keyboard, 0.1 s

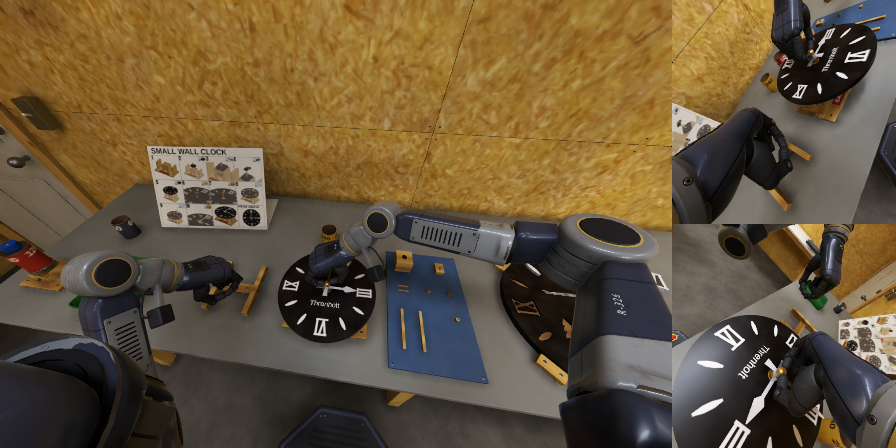R -24 507 298, -2 100 0, -100 -2 -6, 2, tips 18 34 106, 19 57 108, 7 45 69, -10 42 62, -22 41 55. L -255 490 257, 0 100 0, -68 0 -73, 0, tips 17 -40 106, 19 -51 108, 7 -44 68, -10 -41 60, -22 -40 55. Base. Camera 634, 0 70 71, 100 0 0

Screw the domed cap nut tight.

R> thumb 0 -1 0 index -1 3 0
